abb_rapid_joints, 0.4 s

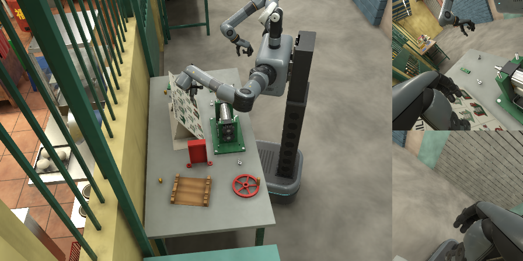R joints 109 101 -125 128 -72 99 21, 277 -311 168, 1 -1 -100, -96 -29 -1, 46, tips 17 15 124, 26 78 125, 6 78 125, -13 40 66. L joints 92 109 -84 123 139 -64 -55, 442 270 264, 0 -1 -100, -17 99 -1, 46, tips 17 -16 124, 26 -78 125, 6 -78 125, -13 -40 67. Torso joints 640. Base. Camera -121 1631 1547, 27 -63 -73, -95 -30 -9
T_ROB_R: MoveAbsJ [108.7,100.9,-124.9,127.5,-71.9,98.9,21.0], vmax, fine, tool0;
T_ROB_R: g_MoveTo 46.3;
T_ROB_R: Set_thumb [16.6,15.1,123.9];
T_ROB_R: Set_index [26.4,77.9,124.7];
T_ROB_R: Set_middle [5.6,77.9,124.7];
T_ROB_R: Set_ring [-13.1,40.2,66.3];
T_ROB_L: MoveAbsJ [92.2,108.7,-84.1,123.4,139.2,-63.8,-55.3], vmax, fine, tool0;
T_ROB_L: g_MoveTo 45.8;
T_ROB_L: Set_thumb [16.9,-15.6,123.7];
T_ROB_L: Set_index [26.4,-77.9,124.8];
T_ROB_L: Set_middle [5.6,-77.9,125.0];
T_ROB_L: Set_ring [-13.1,-40.4,66.6];
Set_torso [639.9];
Set_base [0.0,0.0,0.0];

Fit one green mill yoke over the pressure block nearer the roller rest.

T_ROB_R: MoveAbsJ [108.8,100.8,-124.8,127.6,-71.9,98.9,21.1], vmax, fine, tool0;
T_ROB_R: g_MoveTo 46.2;
T_ROB_R: Set_thumb [16.5,14.7,123.9];
T_ROB_R: Set_index [26.8,77.1,124.7];
T_ROB_R: Set_middle [5.6,77.2,124.7];
T_ROB_R: Set_ring [-13.2,40.2,66.4];
T_ROB_L: MoveAbsJ [92.2,108.8,-84.1,123.4,139.2,-63.8,-55.5], vmax, fine, tool0;
T_ROB_L: g_MoveTo 45.9;
T_ROB_L: Set_thumb [17.0,-14.7,123.4];
T_ROB_L: Set_index [26.8,-78.5,124.7];
T_ROB_L: Set_middle [5.6,-78.5,125.0];
T_ROB_L: Set_ring [-13.3,-40.3,65.9];
Set_base [0.3,0.0,-12.5];
